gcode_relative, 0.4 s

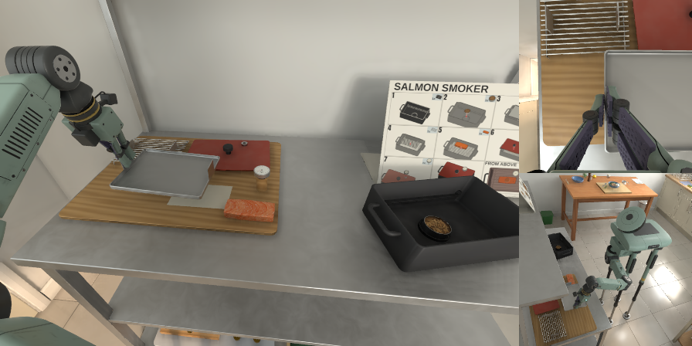R 692 403 123, 34 -1 -94, -4 -100 -1, 3. Base. Head 6 38. Camera 242 9 454, 78 8 -62, 11 -99 0

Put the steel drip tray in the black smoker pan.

G91 G1 X-9.6 Y-75.6 Z37.2 A-0.2 B-0.1 C1.8 S0.2
